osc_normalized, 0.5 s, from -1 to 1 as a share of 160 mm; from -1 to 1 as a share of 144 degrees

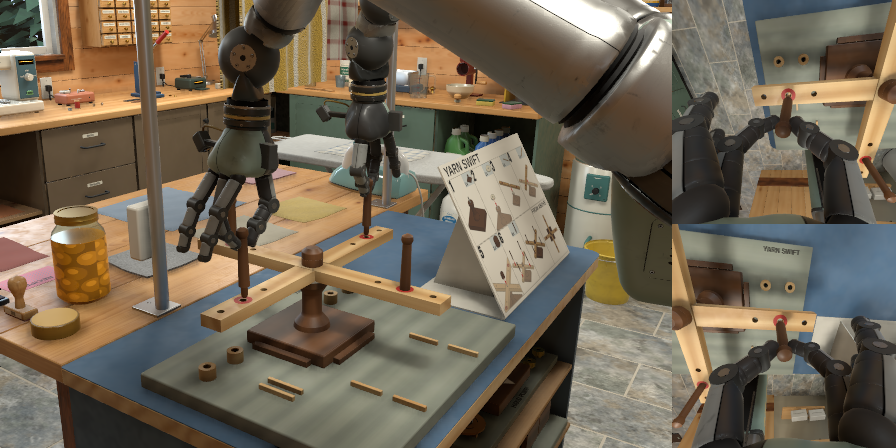R 532 -259 248, 1 -8 -100, 0 -100 8, 8, tips 0 -14 144, 23 79 145, 0 12 146, -23 86 142. L 585 67 246, 3 7 -100, -33 -94 -7, 8, tips 0 14 144, 23 -77 145, 0 -12 147, -23 -78 145. Base. Camera 126 819 548, 38 -87 -31, -92 -40 2

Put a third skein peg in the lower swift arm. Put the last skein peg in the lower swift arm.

[0.008, -0.004, -0.003, 0.000, 0.000, 0.000, 1.00, 0.000, 0.000, 0.000, 0.000, 0.000, 0.000, 0.000, 0.000, 0.000, 0.000, 0.000, 0.000, 0.006, -0.004, -0.007, 0.000, 0.000, 0.000, 1.00, 0.000, 0.000, 0.000, 0.000, 0.000, 0.000, 0.000, 0.000, 0.000, 0.000, 0.000, 0.000, 0.000, 0.000, 0.000]
